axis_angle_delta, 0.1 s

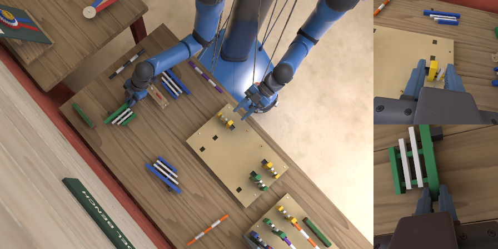R 364 -527 19, 35 -36 -87, -72 -70 0, 15. L 423 -59 164, 61 -62 -50, -71 -70 0, 34. Base. Camera 728 -260 1506, -18 -1 -98, -5 100 0

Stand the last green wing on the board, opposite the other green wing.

right position: 0.0 0.0 0.7; gripper: 0.0
left position: 0.5 0.0 0.5; rotation: 0.26 -0.45 -0.85 3.2; gripper: 4.0
base: 0.0 0.0 0.0
